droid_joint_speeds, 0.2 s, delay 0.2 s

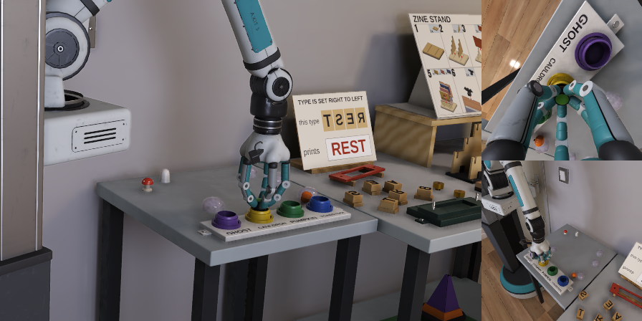R joints 21 36 116 0 28 -81, 495 -167 904, 0 0 -100, 50 87 0, 21, tips 0 -18 146, 17 -6 146, 11 15 146, -11 15 146, -17 -5 146. Torso joints 766. Base. Camera -825 -1129 1427, 76 59 -26, 63 -77 8

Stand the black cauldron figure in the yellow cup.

[0.00, 0.01, 0.00, 0.00, 0.00, 0.00, 0.86, 0.000, -0.025, 0.010, 0.033, -0.010, 0.013, 0.025, 0.024, 0.013, -0.016, 0.032, 0.013, -0.035, -0.008, 0.013, 0.000, 0.000, 0.000, 0.00]
